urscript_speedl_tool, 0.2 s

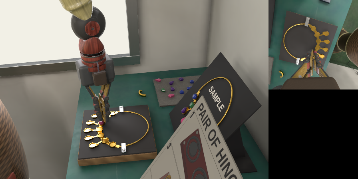R -125 505 636, -1 100 0, -92 -1 -38, 1. Camera 567, -3 55 83, 100 6 0

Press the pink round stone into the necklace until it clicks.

speedl(in_tool([-0.056, -0.161, -0.052, 0.00, -0.01, 0.16]), a=5)
rq_move(214)
